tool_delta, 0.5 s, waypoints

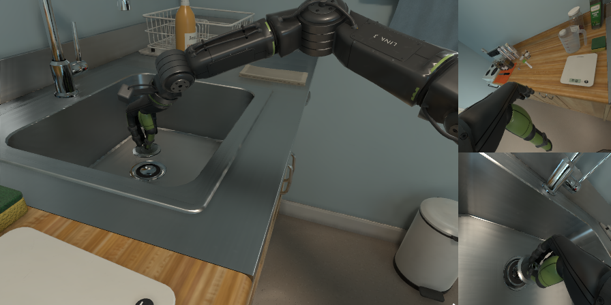R -185 378 636, 0 100 -1, -77 0 64, 11, tips 15 33 123, 21 57 125, 4 61 125, -12 54 122, -27 56 109. L 129 10 40, 0 100 0, 89 0 45, 96, tips 15 12 123, 21 -106 124, 4 -106 125, -13 -107 122, -28 -104 102. Camera 1207, 3 53 85, 100 -5 0

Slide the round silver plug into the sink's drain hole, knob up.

R501497549500500500489t500510497i500496499m500493497r500500500l500500500 L500500500500500500500
